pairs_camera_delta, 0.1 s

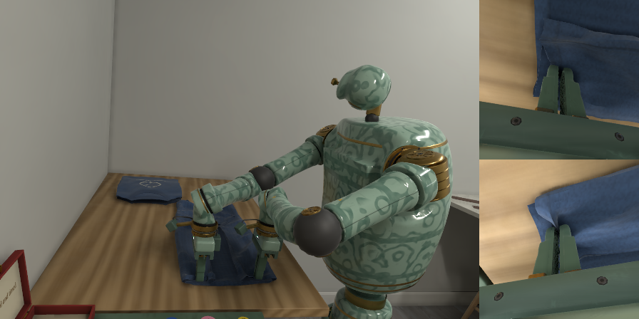R -107 309 986, -11 97 20, -19 -21 96, 4. L 53 318 1031, -19 97 17, -18 -21 96, 5. Base. Camera 1319, 11 -98 -19

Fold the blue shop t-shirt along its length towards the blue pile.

R: position x=+0 y=+2 z=+1 rotation rx=+0.1 ry=+0.0 rz=-0.1 grip=-3 | L: position x=+0 y=+3 z=+0 rotation rx=+0.0 ry=+0.0 rz=+0.0 grip=-4 | base forward=+0 left=+0 turn_left=+0.0
